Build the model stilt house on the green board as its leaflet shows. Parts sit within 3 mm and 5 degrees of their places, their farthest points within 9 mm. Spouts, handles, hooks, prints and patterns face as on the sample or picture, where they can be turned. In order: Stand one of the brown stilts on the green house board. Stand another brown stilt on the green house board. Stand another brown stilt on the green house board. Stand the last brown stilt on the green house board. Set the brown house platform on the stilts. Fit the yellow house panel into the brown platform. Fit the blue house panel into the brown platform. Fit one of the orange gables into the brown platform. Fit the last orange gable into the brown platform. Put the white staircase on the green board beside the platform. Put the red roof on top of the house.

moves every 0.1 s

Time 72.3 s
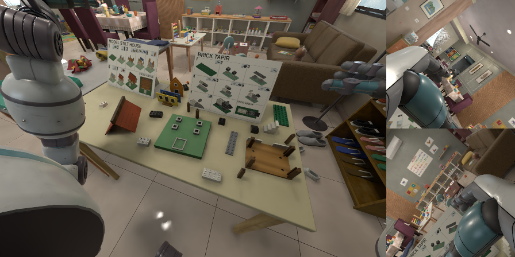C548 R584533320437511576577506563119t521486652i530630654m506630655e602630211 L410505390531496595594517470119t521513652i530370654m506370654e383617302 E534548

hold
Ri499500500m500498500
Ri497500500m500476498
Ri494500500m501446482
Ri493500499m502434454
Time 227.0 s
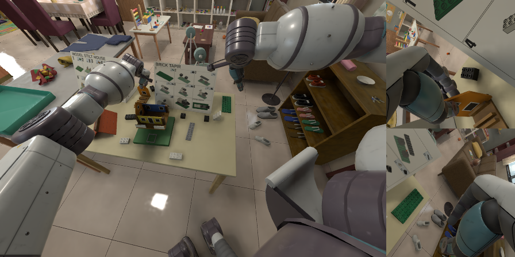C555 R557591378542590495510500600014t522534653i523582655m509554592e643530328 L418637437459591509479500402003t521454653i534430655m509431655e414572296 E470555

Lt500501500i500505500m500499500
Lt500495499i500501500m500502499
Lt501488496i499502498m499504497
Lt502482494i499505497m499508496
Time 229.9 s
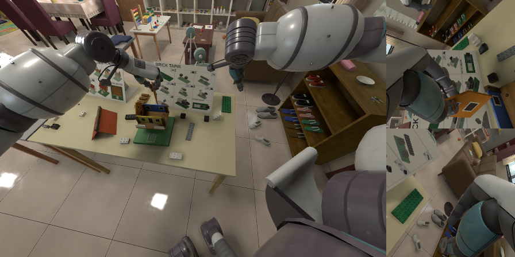C555 R557592378542590495510500600014t522534653i523582655m509554592e643531328 L456596380494590543401500486000t521451653i533431654m509432654e372567264 E470555

L523501466498520500500t501485495i499508497
L519506472499518499500
L511511483499513499500
L505512492499508500500
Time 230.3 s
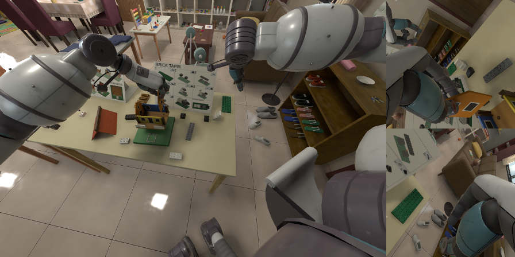C555 R557591378542590495510500600014t522534653i523582655m509554592e643531328 L464597368504590543400500509000t521452653i534431654m509432654e372571262 E470555

L501507498
hold
hold
L501503500499500499500
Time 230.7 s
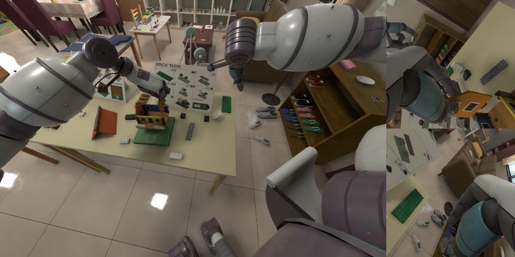C555 R557591378542590495510500600014t522534653i523582655m509554592e643530328 L464599367506590542401500513000t521452653i534431654m509432654e373572262 E470555

L501506500
L501509500e499502498
L500509500500500499500
L500508500
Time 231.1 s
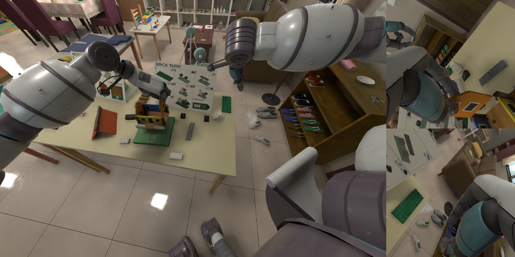C555 R557591378542590495510500600014t522534653i523582655m509554592e643530328 L465602367507591542401501513000t521452653i534431654m509432654e373573262 E470555

L500507500
hold
hold
L500500500
hold
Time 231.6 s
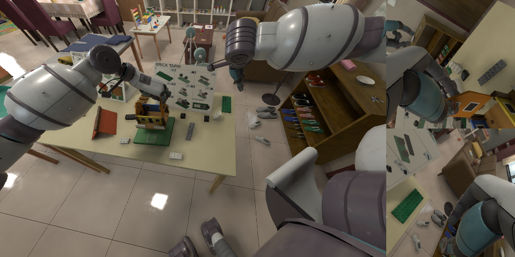C555 R557591378542590495510500600014t522534653i523582655m509554592e643530328 L465604367507591542401502513000t521452653i534431654m509432654e373574262 E470555

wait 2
L500500499
L500501499
L500503500
L500504500
